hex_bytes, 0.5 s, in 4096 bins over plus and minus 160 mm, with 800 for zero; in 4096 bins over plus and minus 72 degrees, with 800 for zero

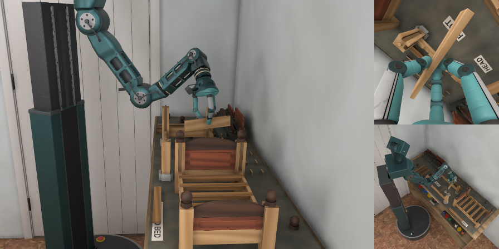R 80 371 1240, 8 99 -14, -31 16 94, 5, tips 0 -18 153, 6 3 152, -6 4 152. Base. Camera 580, 1 30 95, 100 -2 0

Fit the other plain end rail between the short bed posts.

B4B55D85A7D885C97FFF1800800800800800800800800800800800800
